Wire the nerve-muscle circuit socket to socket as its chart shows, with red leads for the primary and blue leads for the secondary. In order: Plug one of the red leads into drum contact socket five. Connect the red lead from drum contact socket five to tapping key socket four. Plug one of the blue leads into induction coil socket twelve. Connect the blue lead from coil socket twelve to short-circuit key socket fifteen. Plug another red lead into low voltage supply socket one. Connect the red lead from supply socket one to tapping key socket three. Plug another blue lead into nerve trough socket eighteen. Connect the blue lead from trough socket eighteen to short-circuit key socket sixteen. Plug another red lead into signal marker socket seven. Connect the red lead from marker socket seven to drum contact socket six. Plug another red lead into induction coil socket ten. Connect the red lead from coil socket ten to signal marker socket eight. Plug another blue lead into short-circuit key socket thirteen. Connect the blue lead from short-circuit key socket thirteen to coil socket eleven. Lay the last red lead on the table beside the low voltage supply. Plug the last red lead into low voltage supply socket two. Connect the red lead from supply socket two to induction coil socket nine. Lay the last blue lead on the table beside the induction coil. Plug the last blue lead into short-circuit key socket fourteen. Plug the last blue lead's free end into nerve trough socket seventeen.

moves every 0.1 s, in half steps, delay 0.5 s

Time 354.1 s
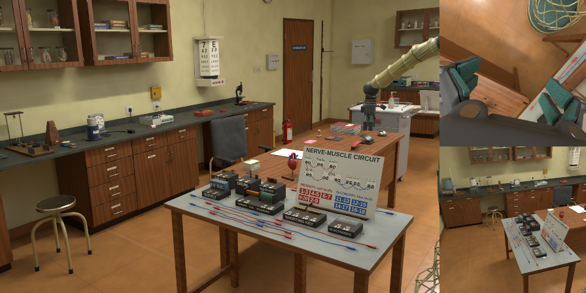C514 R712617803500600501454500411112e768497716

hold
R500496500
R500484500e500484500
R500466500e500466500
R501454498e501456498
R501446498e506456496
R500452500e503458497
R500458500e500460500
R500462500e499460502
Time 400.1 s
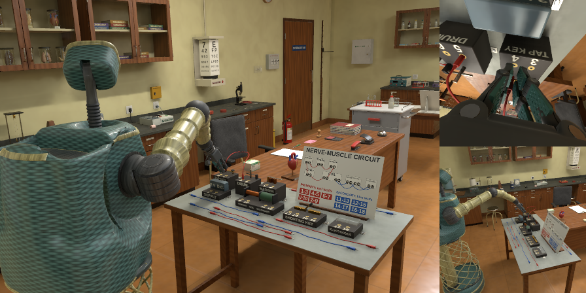C514 R498669799545581538435500576011e472565671

hold
hold
hold
R501504498494500504500
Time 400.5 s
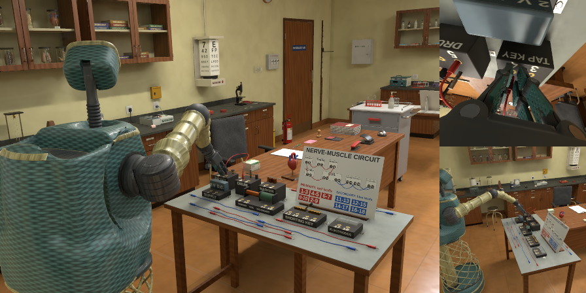C514 R498673799545581538435501576011e472568671

R501504498490500511500
R501504498485500518500
R503504499482500521500
R503506499480500523500
R503506499482500521500
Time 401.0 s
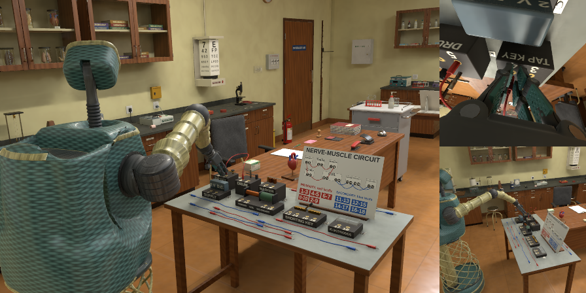C514 R498673799545581538435501576011e471569672

R501510496486500516500
R501520496492500510500
R501526498
R501528498
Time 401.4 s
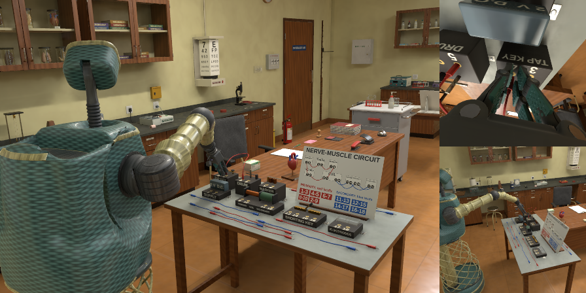C514 R498673799536588530435501576011e477574671

R501528498
hold
hold
R501508496
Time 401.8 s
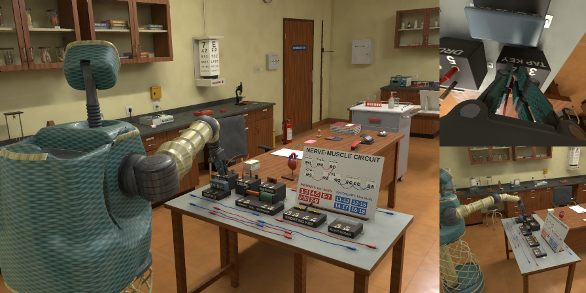C514 R498674799526594523435500576011e480582672

R501498496
hold
hold
R501498496498500499511
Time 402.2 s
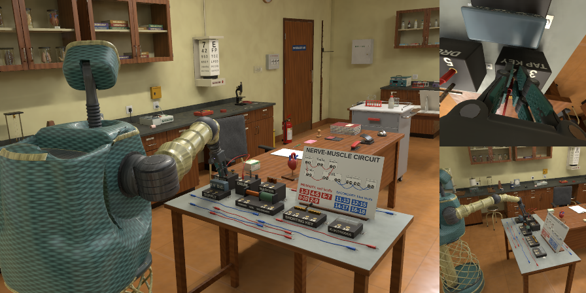C514 R498675799526594523435500576011e480584672

hold
hold
R498498499
R496496499
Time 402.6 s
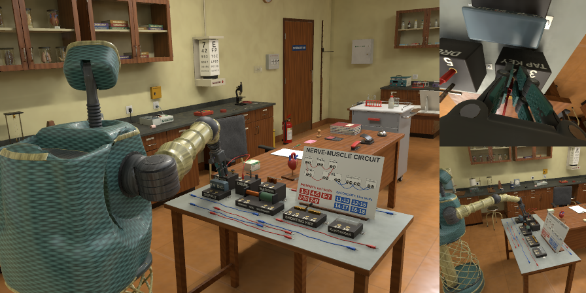C514 R498675799525594522434500576011e480583672

R493488496
R488474492499502502500
R481456487499506504500
R476436483496510507500
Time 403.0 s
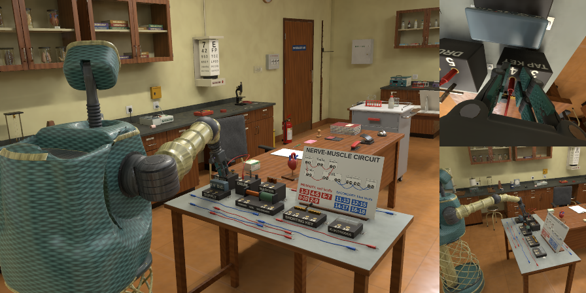C514 R498675799526594521434501576022e480583672

R473420480492514512500e505456491
R474412478489520515500e505466491
R479416476487524519500
R491434465487524521500
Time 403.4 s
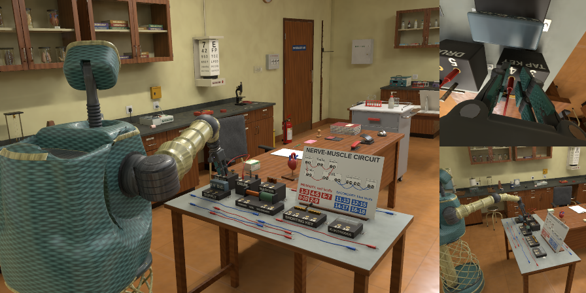C514 R497672798525595521435501576022e480580671

R506460451487526521500
R524488436488526523500
R538510424490526524500
R545524416490528524500
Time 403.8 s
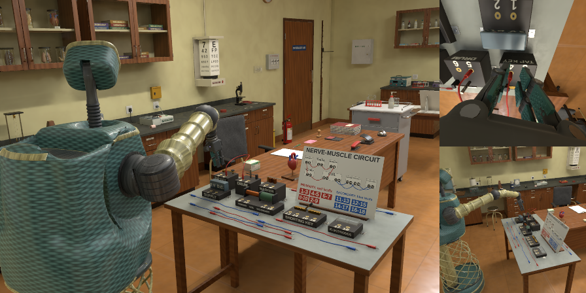C514 R491656794520597514444500583022e481569669

R545528416491528527500
R547528417493526527500e600486441
R550528415494526525500e600490437
R550530414494526525500e598494430
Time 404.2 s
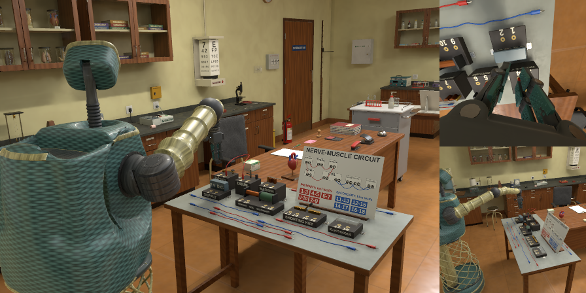C514 R491647784506600503460500592022e488561665

R548530413495526526500e596498427
R548530415498526525500e596504423
R549528417500526525500
R550528415500526525500
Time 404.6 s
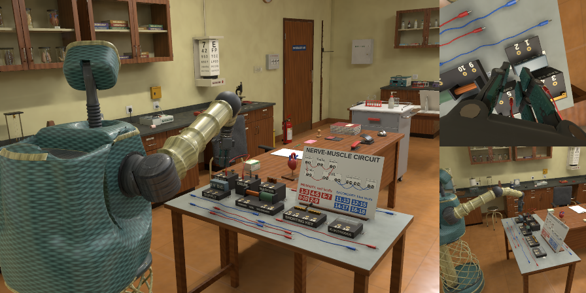C514 R501652766488599498480499598022e508554653

R550530414502526524500
R548530413502526524500
R548530413504524525500e583532397
R550530414504524525500e581540390
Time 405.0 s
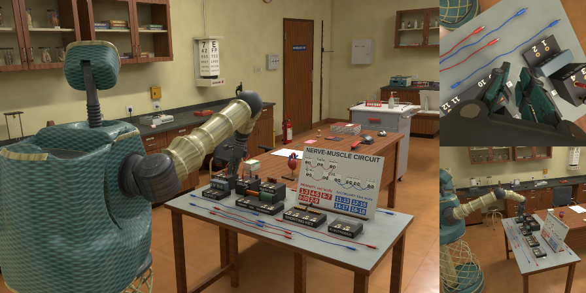C514 R511659747470595500500500600022e529553637

R550532414507524523500e574542388
R548530415508524522500e567546383
R547530412508526522500e560550379
R548530413509526522505
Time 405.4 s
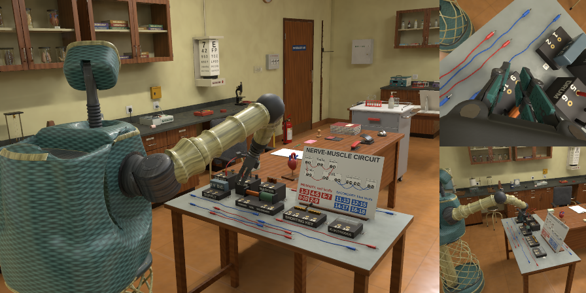C514 R522665728454588510520499598022e547555618

R548530413512524521500
R545532416512522521514
R538534424511522518500
R529536440508518513500
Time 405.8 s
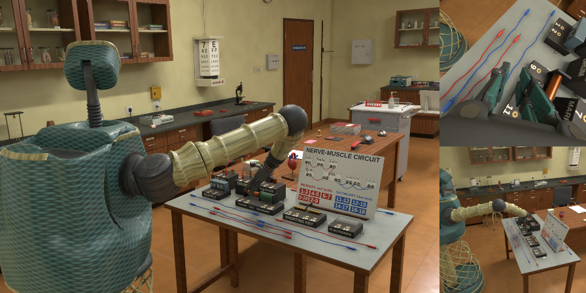C514 R532672709443579524538499593022e563564593

R518538460506512508500
R507534479504506506500
R498524493
R498514499
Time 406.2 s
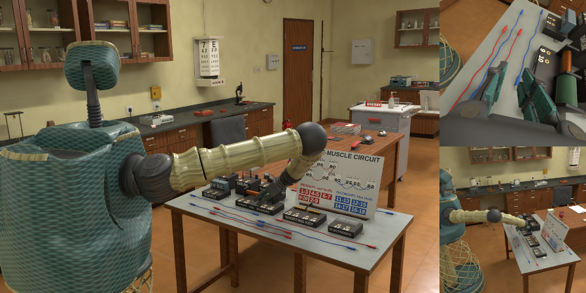C514 R542679690437566541555499584035e573576565

hold
hold
hold
hold
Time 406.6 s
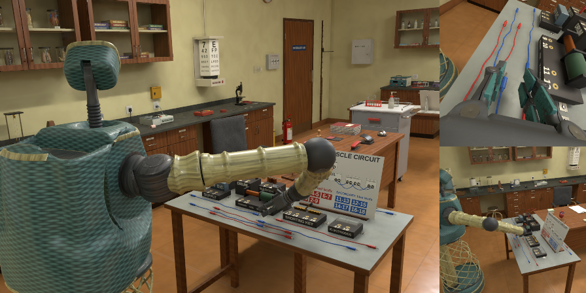C514 R547687681437559551563500578036e575585552

hold
R497498501
hold
R497498501
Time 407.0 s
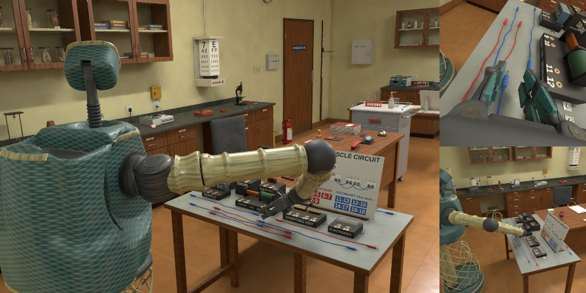C514 R547689680437559551563500578036e575586553

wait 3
R491504501500502500493
R485512501500502500482e501508498
R480520502e501512504
R480524502500502500500e501512504
R487524502e501514504
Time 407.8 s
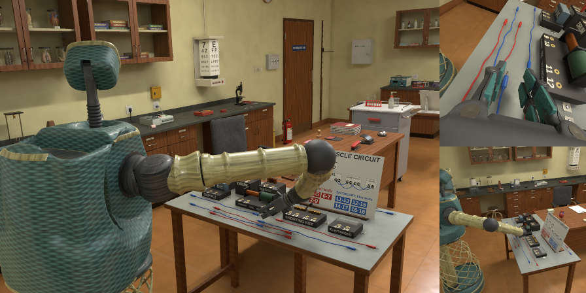C514 R547689681437559551563500578036e575586553

R494518500
R498514499
R498508499
R498508499
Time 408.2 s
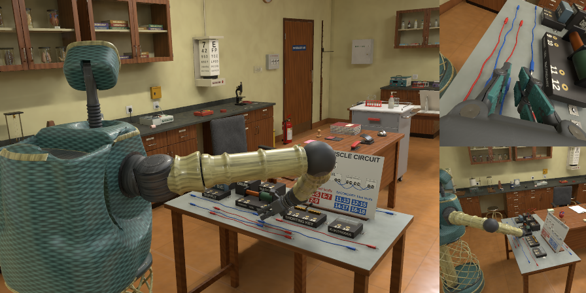C514 R544692681438559551564500577018e575587553

R498508499498500499482
hold
R499506502501500498500
hold
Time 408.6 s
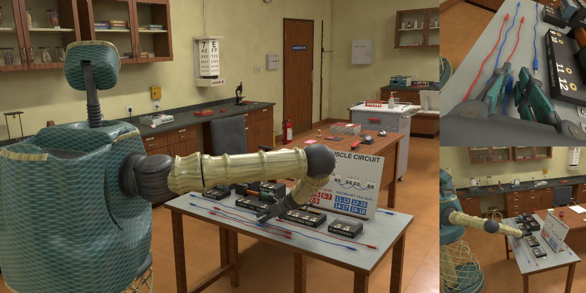C514 R543696681438559552564500577018e576590555

R501504503
R501498503
R501490503
R497476501501496498500
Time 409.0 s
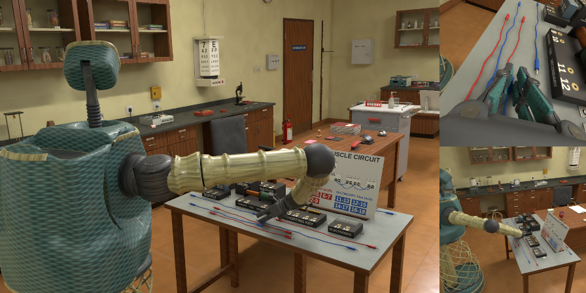C514 R542696681438559551564501577011e576589555

R491464501497492497500
R484462505494486492500
R480468508493478489500
R476476509492472487500
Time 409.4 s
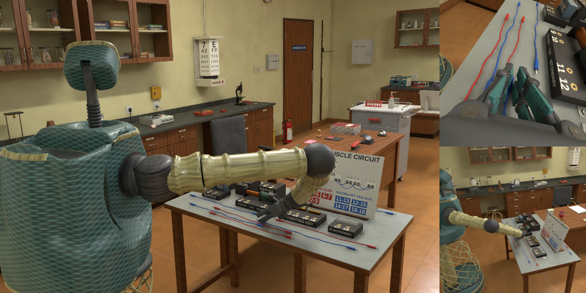C514 R543695681438559552564500577011e576589555

R472482509491468484500e486456559
R469484511489468482500e483454562
R467484510490468480500
R467482510492466480500
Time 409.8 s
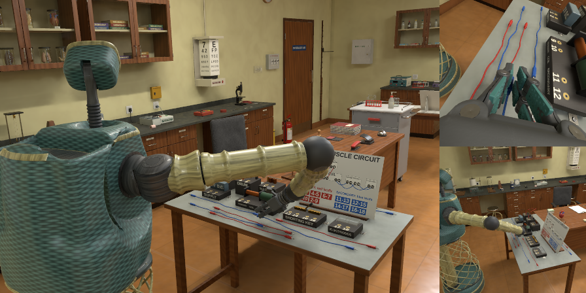C514 R540688682437563545558500581011e575584556

R468484508494466479500
R470484509494468479500
R467482510495470477500
R468482513498470476500
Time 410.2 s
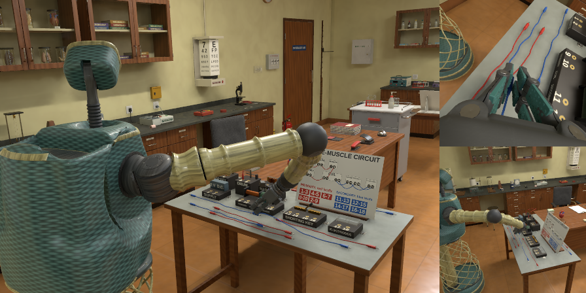C514 R535685683437573526538500592011e572575568

R468480513499468477500e465454554
R472480514499468477500e464454551
R478480516500470475500e460450550
R487482519502472475500
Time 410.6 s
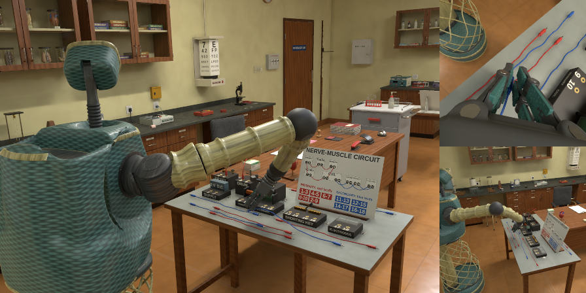C514 R528681685444583508514500599011e567564582

R498484518505474474500
R509488516506474475500
R520492515509474473500
R528498511509476473500
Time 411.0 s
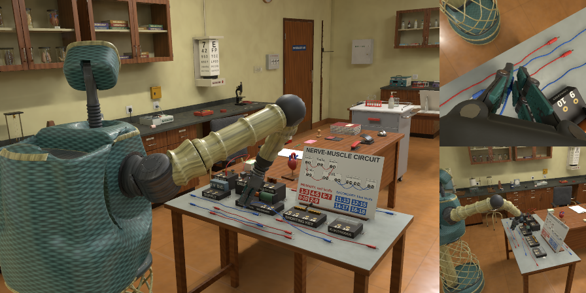C514 R522677688459591496490500600011e559553594

R533500509510476472500e471466516
R538502506511478472500
R542504506514480471500
R542504506516480472500
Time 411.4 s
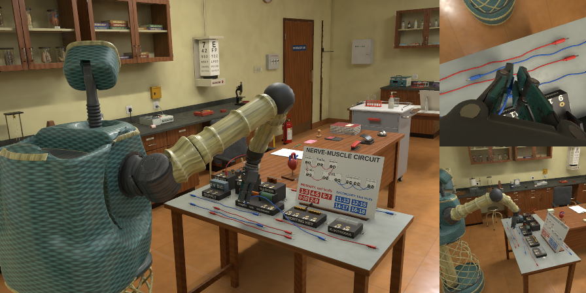C514 R523674692478597494470500596011e551543602

R542504506518482470500
R546504509518484470500e451456528
R547504512518488470500e438456538
R542500514520490471500e423456552
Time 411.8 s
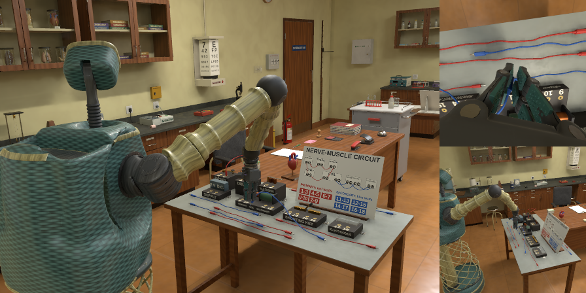C514 R531674694499600500454500589011e545536606

R536496518520492471500e418462557
R528492524520496473500
R522492529519498475500
R519496532518500479500
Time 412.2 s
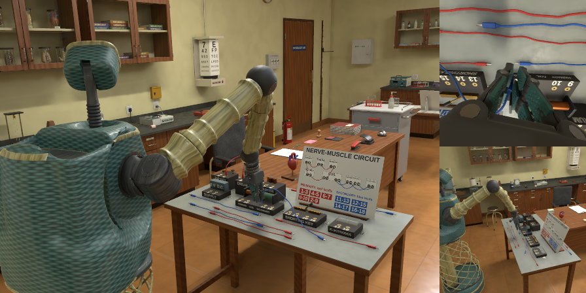C514 R542675695520597514442500582011e536528610

R516504529516500484500
R512508521510500491500
R506510513
R502506507
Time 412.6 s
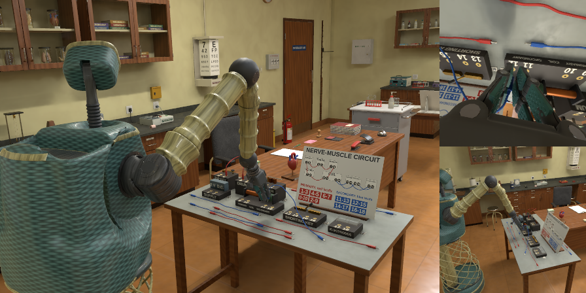C514 R549674700538588528438501579011e522521621

hold
hold
hold
hold
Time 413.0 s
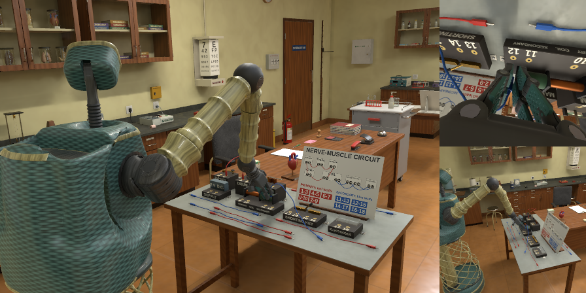C514 R552676705546581536438501579011e525525622

R500500500
hold
R501500498
hold
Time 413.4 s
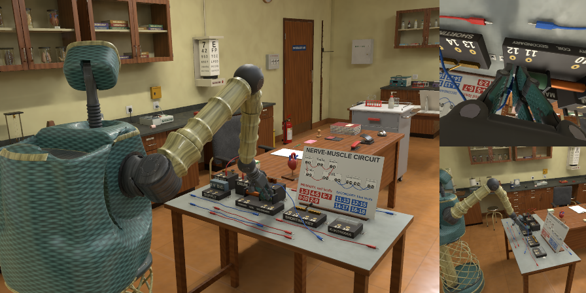C514 R553676705546581536438501579011e525526622

hold
hold
R500500500
R501508498501500498500
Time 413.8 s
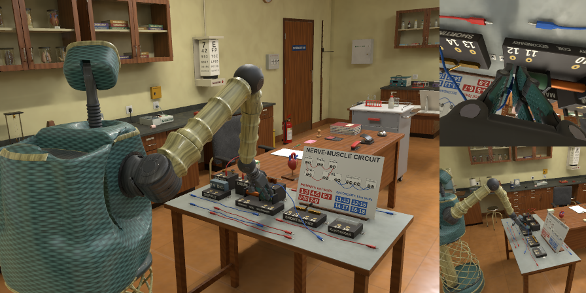C514 R553676705546581536438501579011e526527622

R503518497
R504528495e509522510
R504534495e511526510
R501532496e514526509
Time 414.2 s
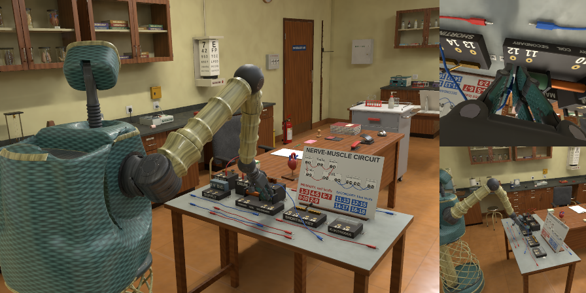C514 R553676705546581536438501579011e526527622

R501526496e513522506
R501516498e507516504
R500512500e505514504
R500508500e503510503
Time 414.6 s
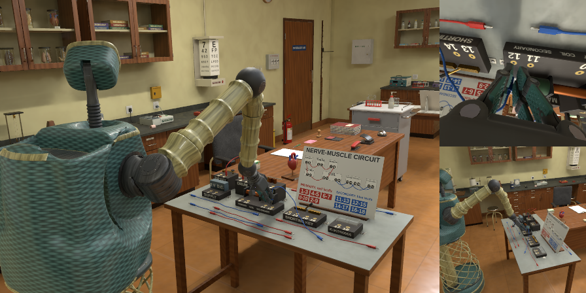C514 R554681704547581536438501579011e527530623

R500506500e504506501
Re502504501
R500502500498500499500
hold
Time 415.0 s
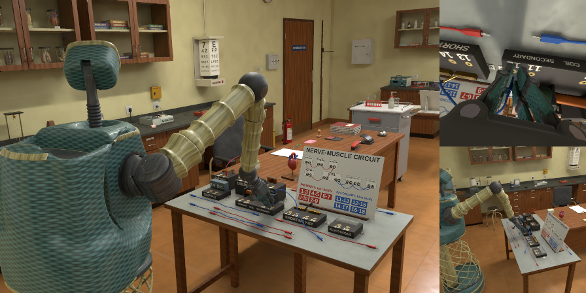C514 R554686704547581536438501579011e530534625

hold
R501502498497500503500
R501502498496500507500
R499504497490502509500
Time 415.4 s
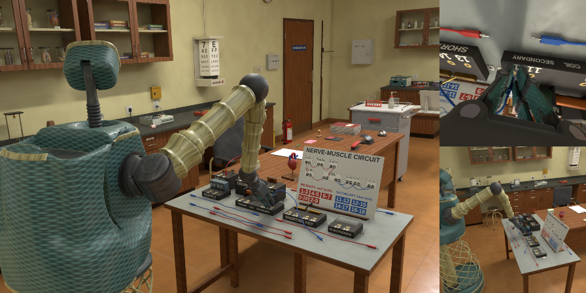C514 R554687704547581536438501579011e530535625

R497504497487502513500
R497504497487500514500
R499500497487500514500
R499500497487500514500
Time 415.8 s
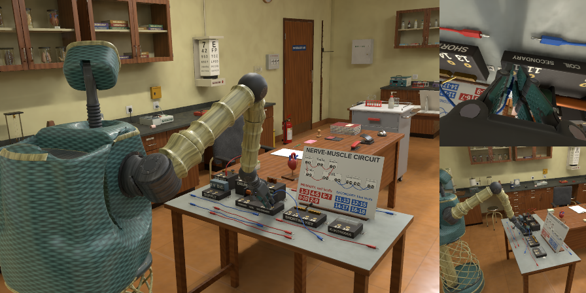C514 R554687704546582535438501578011e529535626

R498502499489502513500e481496513
R500502500489502513500e529510482
R501502498489500513500
R501506498491498514500
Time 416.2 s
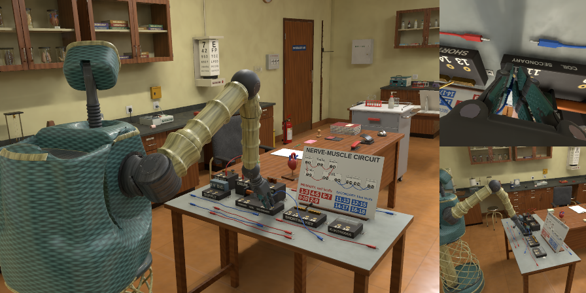C514 R554687704538588528438501578011e523532630

R501510498494498511500
R499518497496500505500
R496524499
R496526499498500499500
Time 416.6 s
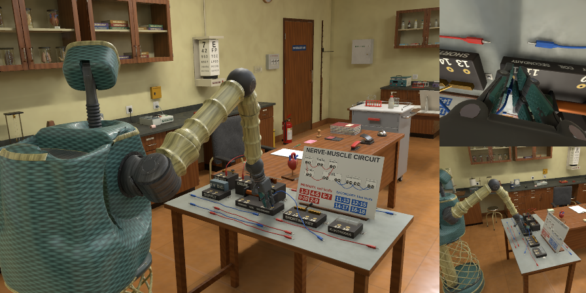C514 R554687704530593521439502579011e519530632

R499520497
hold
hold
R499506496
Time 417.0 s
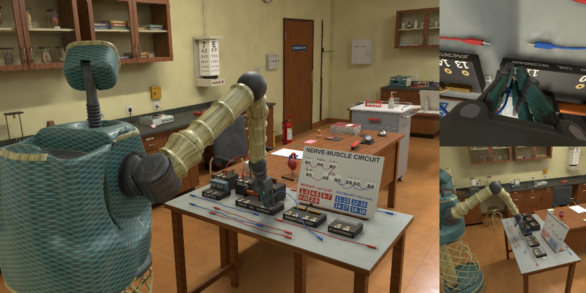C514 R554687704525595519438501579011e529534626

R499498497
R499494497
hold
hold
